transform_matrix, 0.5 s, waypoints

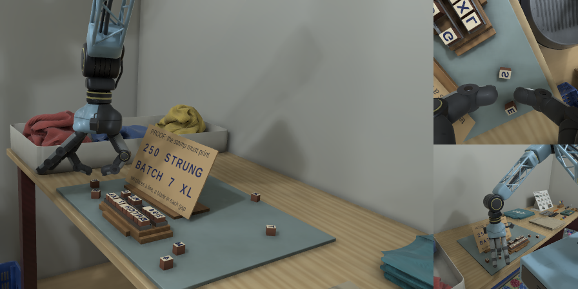R 471 186 69, -3 -6 -100, -95 32 1, 20, tips 0 -23 158, 30 125 157, 0 21 161, -30 118 163. Base. Camera 288 -922 443, 40 88 -25, 92 -39 8
matrix: -0.317 -0.948 -0.031 0.471 -0.946 0.318 -0.064 0.186 0.071 0.009 -0.997 0.069; gripper: 0.020; thumb: 0.000 -0.023 0.158; index: 0.030 0.125 0.157; middle: 0.000 0.021 0.161; ring: -0.030 0.118 0.163
base: 0.000 0.000 0.000

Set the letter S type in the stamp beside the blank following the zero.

matrix: -0.317 -0.948 0.004 0.471 -0.948 0.317 -0.009 0.188 0.008 -0.006 -1.000 0.061; gripper: 0.021; thumb: 0.000 -0.024 0.158; index: 0.030 0.125 0.156; middle: 0.000 0.021 0.160; ring: -0.030 0.125 0.157
